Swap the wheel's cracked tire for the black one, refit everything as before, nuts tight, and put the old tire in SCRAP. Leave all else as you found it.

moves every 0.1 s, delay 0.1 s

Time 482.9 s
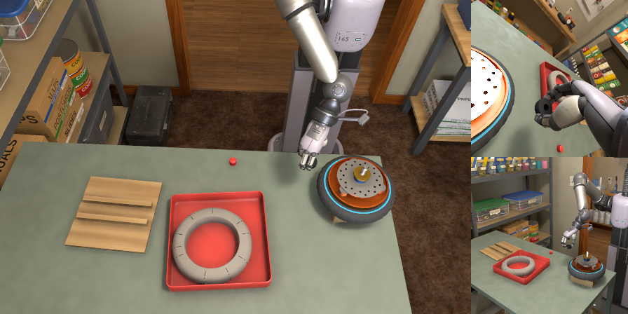C554 R549704394500600499439500421027t513520604i519559605m506559606r492536547e525619465

R557474488500541500500
R566472487500547500500
R570473488500548500500
R562480491500541500500
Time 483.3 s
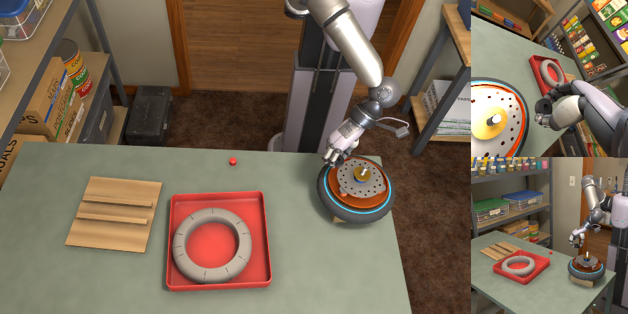C554 R566696390500600499411499455027t513520604i519559605m506559606r492536547e543621458

R546490495500529500500
R528499498500518499500
R513505500
R505507500
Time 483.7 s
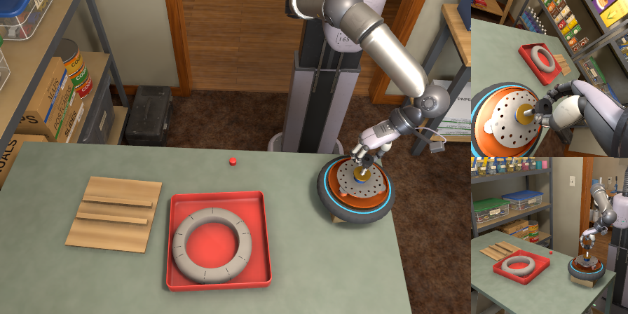C554 R580693388500600500401500485027t513520604i519559605m506559606r492536547e561631453

R501506500
hold
hold
R500500501
